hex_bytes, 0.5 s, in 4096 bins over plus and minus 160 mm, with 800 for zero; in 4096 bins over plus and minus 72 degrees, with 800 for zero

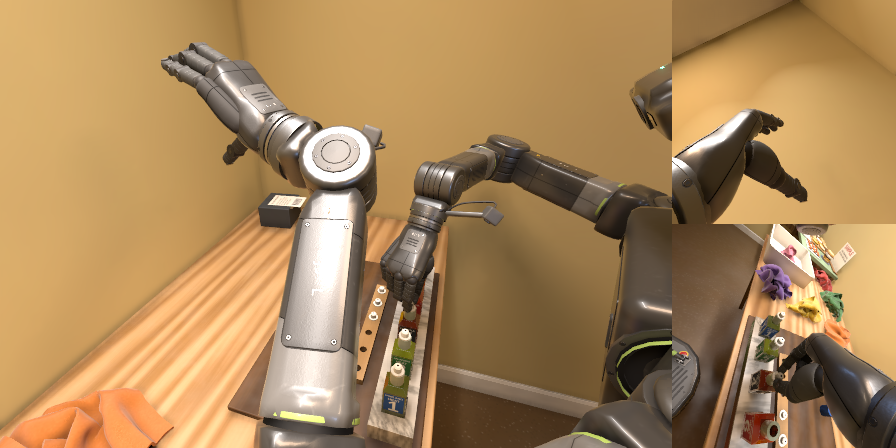R 126 432 465, 0 100 1, -62 1 -79, 2, tips 15 34 125, 16 57 126, 7 45 65, -10 42 58, -22 41 53. L -161 87 449, -74 34 58, 27 94 -21, 96, tips 15 12 123, 21 -106 124, 4 -106 125, -13 -107 122, -28 -104 102. Camera 574, -1 49 87, 100 2 0

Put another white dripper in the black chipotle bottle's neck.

8047FF7FE800800800E697F978D8097EF86C80680080080E8008008007FE80080D800800800800800800000800800800800800800800800800800800800800800800
